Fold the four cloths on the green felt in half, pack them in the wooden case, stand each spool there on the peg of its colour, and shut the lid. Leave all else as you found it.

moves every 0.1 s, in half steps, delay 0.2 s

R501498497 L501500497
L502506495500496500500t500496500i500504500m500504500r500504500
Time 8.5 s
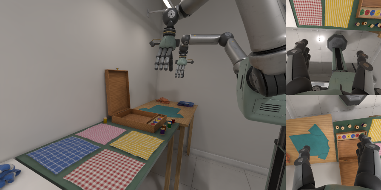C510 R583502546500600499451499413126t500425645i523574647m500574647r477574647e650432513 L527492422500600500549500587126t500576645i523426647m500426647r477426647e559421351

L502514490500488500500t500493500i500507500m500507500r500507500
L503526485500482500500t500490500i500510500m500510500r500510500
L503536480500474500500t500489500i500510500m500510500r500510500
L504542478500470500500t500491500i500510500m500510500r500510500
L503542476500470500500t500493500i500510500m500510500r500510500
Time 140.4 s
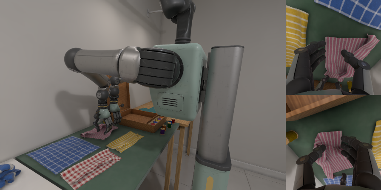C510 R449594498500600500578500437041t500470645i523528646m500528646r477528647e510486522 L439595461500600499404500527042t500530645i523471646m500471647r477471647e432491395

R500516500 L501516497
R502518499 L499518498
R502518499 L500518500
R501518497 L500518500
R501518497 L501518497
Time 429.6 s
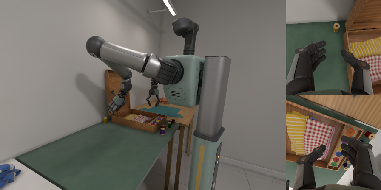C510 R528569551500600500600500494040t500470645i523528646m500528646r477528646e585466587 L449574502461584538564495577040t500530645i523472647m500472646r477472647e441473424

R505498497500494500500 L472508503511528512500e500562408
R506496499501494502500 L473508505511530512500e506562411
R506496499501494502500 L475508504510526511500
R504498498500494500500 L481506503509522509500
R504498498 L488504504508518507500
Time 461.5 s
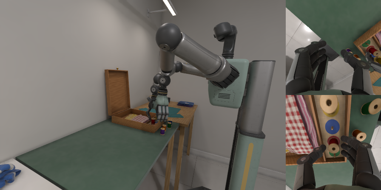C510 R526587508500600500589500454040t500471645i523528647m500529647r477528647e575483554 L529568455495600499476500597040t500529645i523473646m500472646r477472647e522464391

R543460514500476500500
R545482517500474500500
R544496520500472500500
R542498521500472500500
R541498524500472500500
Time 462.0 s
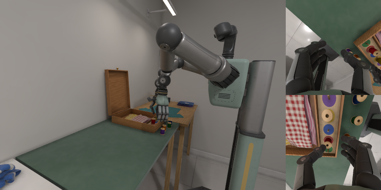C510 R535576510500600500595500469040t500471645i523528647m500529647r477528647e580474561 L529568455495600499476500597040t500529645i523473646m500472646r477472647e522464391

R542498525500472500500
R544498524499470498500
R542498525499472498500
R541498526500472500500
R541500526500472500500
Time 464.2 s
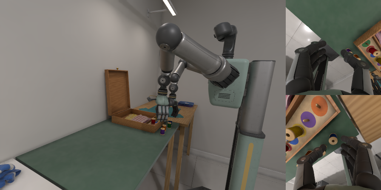C510 R565586531500600500589500545040t500471645i523528647m500529647r477528647e598473584 L529568455495600499476500597040t500529645i523473646m500472646r477472647e522464391

hold
R502506499
R502512499
R502516499
R502520499
R502522499
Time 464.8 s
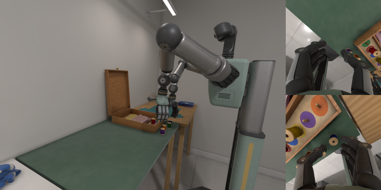C510 R565588531500600500589500545040t500471645i523528647m500529647r477528647e598474584 L529568455495600499476500597040t500529645i523473646m500472646r477472647e522464391

R502522499
R502522499
R502522499
R503518501
R503514501
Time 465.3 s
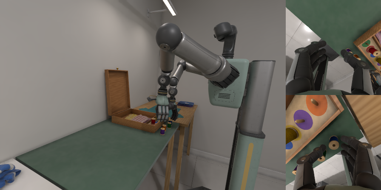C510 R565594531500600500589500546040t500471645i523528647m500529647r477528647e596479583 L529568455495600499476500597040t500529645i523473646m500472646r477472647e522464391

R503512501
R502508499
hold
hold
hold
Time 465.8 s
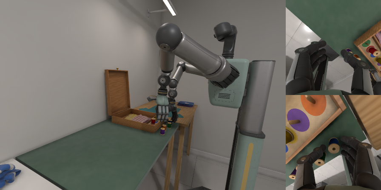C510 R565598531500600500589500546040t500471645i523528647m500529647r477528647e595482583 L529568455495600499476500597040t500529645i523473646m500472646r477472647e522464391

Rt500504500i500496500m500495500r500496500
Rt500505500i500494500m500494500r500494500
Rt500505500m500494500
Rt500505500i500495500m500495500r500494500
Rt500503499i500498499m500497499r500498499
Rt500507498i500496499m500495499r500496499
Rt500511496i500494498m500493498r500495498
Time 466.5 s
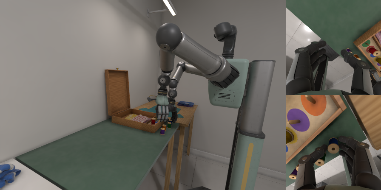C510 R565598531500600500589500545029t500476645i523522647m500522647r477522647e595482583 L529568455495600499476500597040t500529645i523473646m500472646r477472647e522464391

Rt500512496i500494498m500492497r500494498
Ri500495499m500491497
Rt500508498m500489497
Rt500506499i500499500r500499500
Rt500504499i500501500m500491498r500500501
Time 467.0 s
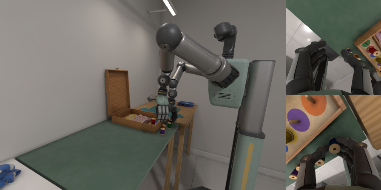C510 R565598531500600500589500545025t500481643i523515645m500524647r477516645e595482583 L529568455495600499476500597040t500529645i523473646m500472646r477472647e522464391

Rt500503499m500492498r500501501
R503490501t500501500i500503501m500493499r500502501
R503472501t500500501i500503501m500494499r500503501
R499448498500504500500e510462497
R500428496500510500500t500501500i500502501e514450497
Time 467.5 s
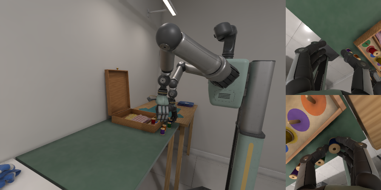C510 R565597531500600500589500546026t500480644i523516645m500523647r477516645e595482583 L529568455495600499476500597040t500529645i523473646m500472646r477472647e522464391

R496422493500518500500t500501500m500496499e516450496
R493436490500522500500r500502501
R487452489500524500500t500500499i500501500r500502500
R484470486500528500500m500497499
R477482482500530500500
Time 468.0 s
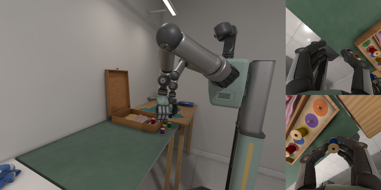C510 R564580530500600500594500534027t500478645i523518646m500522647r477518646e599470583 L529568455495600499476500597040t500529645i523473646m500472646r477472647e522464391

R471488479499530498500t500503499m500496499
R467490476500528500500t500506499i500498500m500495499r500498500
R465490475500528500500t500509497i500497499m500493498r500496499
R461492477500528500500t500509497i500496499r500496499
R460494480500528500500t500507498i500498499
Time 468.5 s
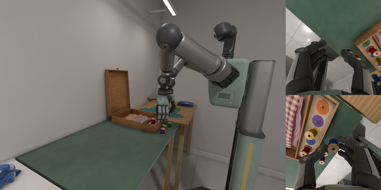C510 R556575525500600500600500508027t500477645i523519646m500522647r477520646e595469578 L529568455495600499476500597040t500529645i523473646m500472646r477472647e522464391

R459496481500530500500t500504499m500493498r500499500
R460498483501530502500t500503500i500501501m500494499r500501501
R460502487501530502500t500502500i500502501
R455502492501528502500t500501500m500495499r500502501e476510472
R456504493500526500500i500502500e478508471
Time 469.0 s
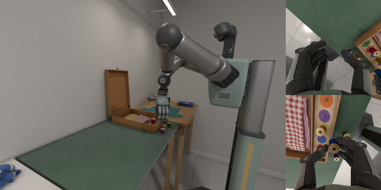C510 R545574519500600500598500480026t500479644i523516645m500522647r477516646e588471571 L529568455495600499476500597040t500529645i523473646m500472646r477472647e522464391

R460504496498524501500t500501500
R468504499499518503500t500501500r500501500
R478502500501514502500m500496499
R487502500t500501500r500501500
R496500500500504500500
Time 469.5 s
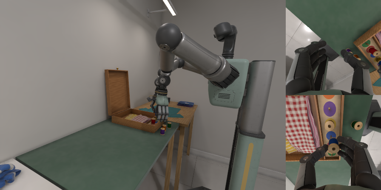C510 R533575517500600500591500458027t500478645i523518646m500522647r477518646e582474564 L529568455495600499476500597040t500529645i523473646m500472646r477472647e522464391

hold
Rm500497499
hold
hold
R504500503
R505504504
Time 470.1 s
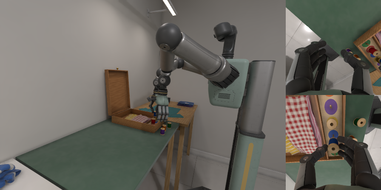C510 R531576517500600500589500454027t500477646i523519646m500522647r477519647e581475563 L529568455495600499476500597040t500529645i523473646m500472646r477472647e522464391

R505508506
R505510506
R506510503r500501500
R505510502
R504512503i500501500
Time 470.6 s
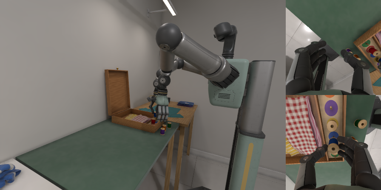C510 R531578518500600500589500454027t500477646i523519646m500522647r477519647e582476564 L529568455495600499476500597040t500529645i523473646m500472646r477472647e522464391

R503512501
R503510501
R503510501
R503510501
R503508501
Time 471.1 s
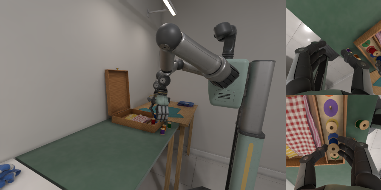C510 R532581518500600500589500454027t500477646i523519646m500522647r477520647e581478564 L529568455495600499476500597040t500529645i523473646m500472646r477472647e522464391

R503506501
R504504500
hold
hold
hold
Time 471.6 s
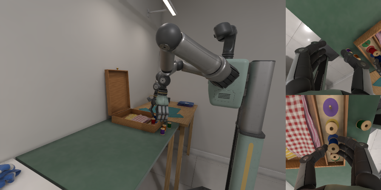C510 R532583518500600500589500454027t500477646i523520646m500522647r477520647e581479564 L529568455495600499476500597040t500529645i523473646m500472646r477472647e522464391

R503500501
R503504501
R503508501
R503508501
R503508501
R503508501
R503508501
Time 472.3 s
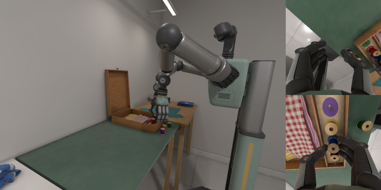C510 R532585518500600500589500454027t500477646i523520646m500522647r477520647e580480564 L529568455495600499476500597040t500529645i523473646m500472646r477472647e522464391

R503508501
hold
R503502501
hold
hold
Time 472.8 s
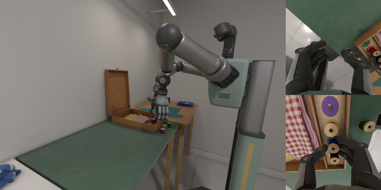C510 R532587518500600500589500454027t500477646i523520646m500522647r477520647e580482564 L529568455495600499476500597040t500529645i523473646m500472646r477472647e522464391

hold
Rt500501500m500499500
Rt500499500m500499500
Ri500501500m500501500r500501500
Rt500499500
Rt500499500i500502500m500502500r500502500
Rt500498500i500502500r500502500
Rt500495500i500506500m500505500r500505500
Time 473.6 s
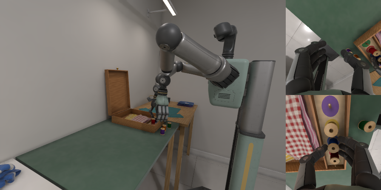C510 R532588518500600500589500454030t500476646i523521646m500523647r477521647e580482564 L529568455495600499476500597040t500529645i523473646m500472646r477472647e522464391

Rt500494499i500506500m500505499r500506500
Rt500496499i500505500
Rr500503500
hold
hold
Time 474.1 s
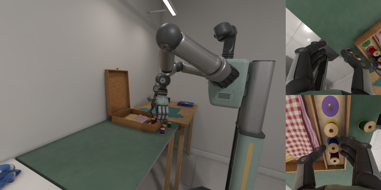C510 R532588518500600500589500454040t500470645i523527646m500528647r477527647e580482564 L529568455495600499476500597040t500529645i523473646m500472646r477472647e522464391

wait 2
R502484499
R504466500500498500500
R512456498500490500500
R523456497500482500500
R534464496500478500500
R540478495500476500500e514474511
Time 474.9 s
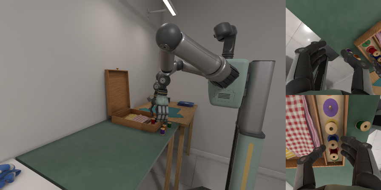C510 R533582518500600500590500457041t500470645i523527646m500528647r477528647e581478564 L529568455495600499476500597040t500529645i523473646m500472646r477472647e522464391

R540492495500474500500
R537498497500474500500
R537502497500476500500
R538504499500476500500
R538506499500474500500
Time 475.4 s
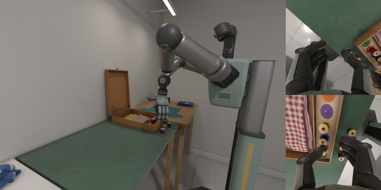C510 R542577517500600501598500479041t500470645i523527646m500528647r477528647e585472567 L529568455495600499476500597040t500529645i523473646m500472646r477472647e522464391

R539506498499474498500
R541512497499474498500
R540520495500476500500
R537526494500478500500
R534528496500482500500
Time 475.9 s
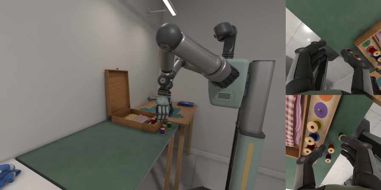C510 R552579516500600500600500503041t500470645i523527646m500528647r477528647e587472570 L529568455495600499476500597040t500529645i523473646m500472646r477472647e522464391

R526526498498486501500
R519518497498490501500
R511508499
R506502499
hold
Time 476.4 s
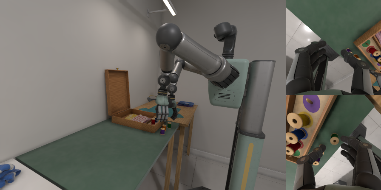C510 R559586515500600500598500519041t500470645i523527646m500529647r477528647e587475572 L529568455495600499476500597040t500529645i523473646m500472646r477472647e522464391

hold
R504504500
R504510500
R504516500
R505520502
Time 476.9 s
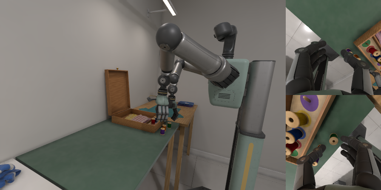C510 R560587515500600500598500519041t500470645i523527646m500529647r477528647e586476572 L529568455495600499476500597040t500529645i523473646m500472646r477472647e522464391

R505522502e493510490
R504522500e493512495
R502520499e494516497
R503520501
R504520503
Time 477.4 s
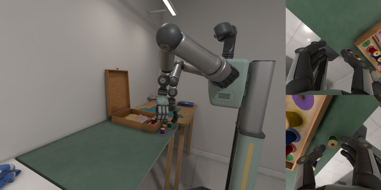C510 R560593514500600500598500519041t500470645i523527646m500529647r477528647e585479571 L529568455495600499476500597040t500529645i523473646m500472646r477472647e522464391

R503516501
R502510499
R503506501
R503504501
hold
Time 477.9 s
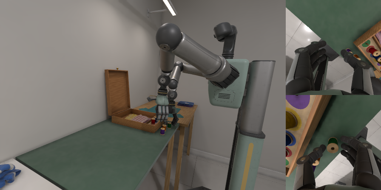C510 R560598515500600500598500519041t500470645i523527646m500529647r477528647e584483570 L529568455495600499476500597040t500529645i523473646m500472646r477472647e522464391

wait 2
Rt500503500i500497500m500497500r500496500
Rt500505500i500496500m500495500r500495500
Ri500496500m500495500r500495500
Rt500505500i500496500m500495500r500495500
Rt500505500i500496500m500495500
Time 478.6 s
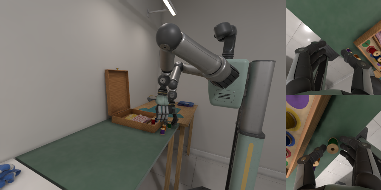C510 R560598515500600500598500519033t500474645i523524646m500525647r477523647e584483570 L529568455495600499476500597040t500529645i523473646m500472646r477472647e522464391

Rt500503499i500499500m500498499
Rt500508498i500497500m500496499r500496499
Rt500511496i500496499m500494498r500495498
hold
Ri500496499m500491498r500496499
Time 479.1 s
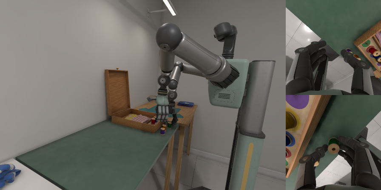C510 R560598515500600500598500519027t500478644i523521646m500523646r477519646e584483570 L529568455495600499476500597040t500529645i523473646m500472646r477472647e522464391

Rm500490498
Rt500506499
Rm500489497
hold
Rt500505499m500492498
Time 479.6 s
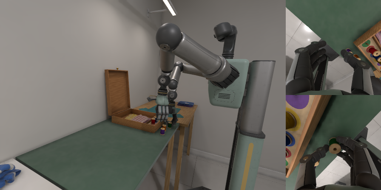C510 R560598515500600500598500519026t500480644i523516645m500524647r477514645e584483570 L529568455495600499476500597040t500529645i523473646m500472646r477472647e522464391

R503490501t500503500i500501501m500493499r500502501
R503474501t500501500i500502501m500494499
R502454499500502500500t500501500i500503501r500503501
R498438496500506500500t500501500m500495499
R494430492500510500500t500501500
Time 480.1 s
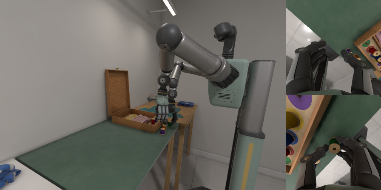C510 R560595515500600500598500519027t500479645i523517646m500524647r477515646e584482571 L529568455495600499476500597040t500529645i523473646m500472646r477472647e522464391

R487432489500514500500r500502501
R481446485502518499500t500501499i500501500m500496499
R471464479502520499500
R462476470500522500500e481490467
R451482467500524500500t500501500i500501500m500497499e475498461
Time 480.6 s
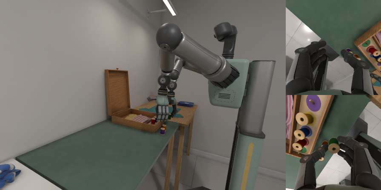C510 R556578511500600501600500506028t500478645i523519646m500523647r477518647e587472570 L529568455495600499476500597040t500529645i523473646m500472646r477472647e522464391

R444486461500524500500t500502500i500499500m500495499r500499500e472502454
R439490460500524500500t500504499r500499499e471506448
R435490462499524503500e472508447
R438494467499524503500
R442496476500524500500t500503499m500496499
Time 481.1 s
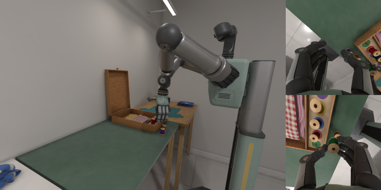C510 R541574501501600501599500483027t500477645i523519646m500522647r477517646e580471558 L529568455495600499476500597040t500529645i523473646m500472646r477472647e522464391

R443500485500524500500t500502500i500501500
R448504491501524502500
R457506495501522502500
R465504498499516503500r500501501
R476504501499512503500t500502499
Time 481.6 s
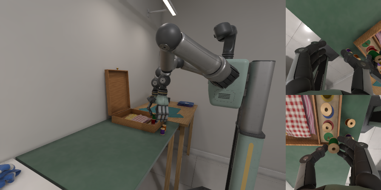C510 R525575495501600501592500461028t500477645i523519646m500522647r477517646e574475545 L529568455495600499476500597040t500529645i523473646m500472646r477472647e522464391

R488502502m500497499
R496500502500502500500
hold
hold
Rm500495499
